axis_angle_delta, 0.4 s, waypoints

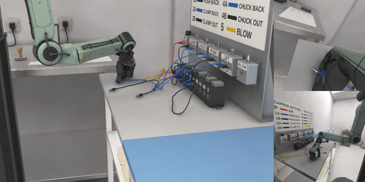R 419 245 -3, -19 7 -98, 41 91 -1, 10, tips 22 35 128, 24 77 130, 8 52 89, -13 48 79. Base. Camera 219 -1326 477, 17 93 -32, 98 -18 -1

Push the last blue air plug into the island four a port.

position: 0.0 0.0 -0.2; rotation: -0.80 0.60 0.03 0.1; gripper: 0.3; thumb: 0.0 0.5 0.0; index: 0.0 -0.7 0.1; middle: 0.0 0.0 0.0; ring: 0.0 0.0 0.0
